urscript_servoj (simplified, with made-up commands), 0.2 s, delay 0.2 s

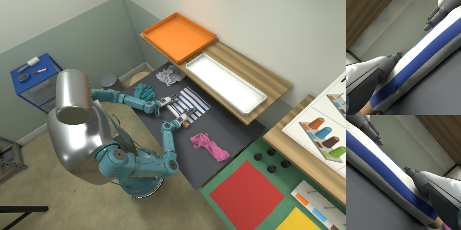R joints 42 25 -75 90 -27 -61 89, 559 -94 -13, 47 0 -88, 88 0 47, 29, tips 56 104 74, 27 143 97, 4 153 102. L joints 37 23 -66 90 -29 -59 82, 559 95 -12, 47 0 -88, -88 0 -47, 30, tips 56 -104 74, 27 -144 97, 4 -153 102. Torso joints 294. Base. Camera 242 -579 1073, 20 47 -86, 80 -59 -13
right: servoj([0.7373, 0.4336, -1.3015, 1.5717, -0.4698, -1.0617, 1.5449])
right: rq_move(178)
right: set_thumb([0.056, 0.104, 0.074])
right: set_index([0.027, 0.143, 0.097])
right: set_middle([0.004, 0.153, 0.102])
left: servoj([0.6402, 0.4023, -1.1564, 1.5786, -0.5001, -1.0238, 1.4309])
left: rq_move(176)
left: set_thumb([0.056, -0.104, 0.074])
left: set_index([0.027, -0.144, 0.097])
left: set_middle([0.004, -0.153, 0.102])
set_torso([0.294])
set_base([0.000, 0.000, 0.0000])

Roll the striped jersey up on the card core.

right: servoj([0.7618, 0.4080, -1.2869, 1.5006, -0.4508, -1.0153, 1.5397])
right: rq_move(176)
right: set_thumb([0.056, 0.104, 0.075])
left: servoj([0.6723, 0.3735, -1.1438, 1.5022, -0.4863, -0.9781, 1.4271])
left: rq_move(178)
left: set_thumb([0.051, -0.105, 0.074])
left: set_index([0.027, -0.143, 0.097])
